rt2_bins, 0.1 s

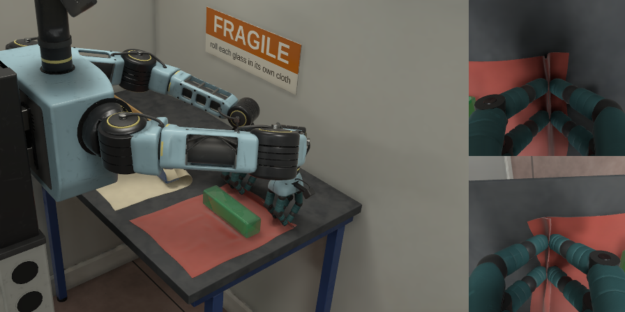R 500 -247 17, 0 0 -100, -100 0 0, 0, tips 18 -6 131, 19 8 132, -19 7 132, -19 -7 132. L 496 -77 16, 0 0 -100, 100 0 0, 0, tips 19 10 131, 19 -6 131, -19 -4 131, -19 11 131. Base. Camera -395 -1102 896, 56 66 -50, 78 -62 5

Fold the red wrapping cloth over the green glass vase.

0 124 128 136 128 128 128 254 128 128 128 128 128 128 128 128 128 128 128 128 125 128 135 128 128 128 255 128 128 128 128 128 128 128 128 128 128 128 128 128 128 128
